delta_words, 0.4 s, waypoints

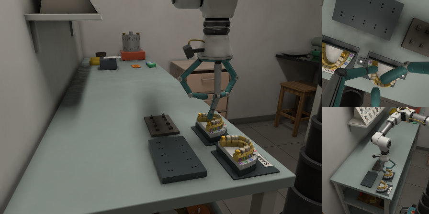R 126 234 551, 0 100 0, -6 0 100, 8, tips 0 0 199, 13 8 146, -14 8 146. Base. Camera 311, 0 36 93, 100 1 0

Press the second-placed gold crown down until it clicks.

R left 1 down 14 near 1 open 1t500499500i500500500m500500500 B500500500
